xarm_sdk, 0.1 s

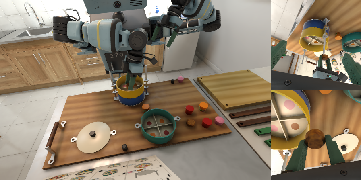R 504 -9 1038, 6 -28 -96, 99 16 1, 36. L 324 196 1151, 22 -50 -84, 92 40 0, 110. Base. Camera 973 -30 1410, -75 8 -66, 16 98 -7
right.set_servo_cartesian([503.7, -9.0, 1038.4, 179.3, 16.8, 99.1])
right.set_gripper_position(280)
left.set_servo_cartesian([323.7, 196.0, 1150.7, -179.8, 32.8, 113.8])
left.set_gripper_position(850)
base.move(0.0, 0.0, 0.0)

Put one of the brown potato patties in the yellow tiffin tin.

right.set_servo_cartesian([482.0, -19.4, 1043.5, 179.6, 16.9, 113.1])
right.set_gripper_position(274)
left.set_servo_cartesian([323.7, 195.9, 1150.6, -179.8, 32.7, 113.8])
base.move(0.1, 0.0, 0.0)
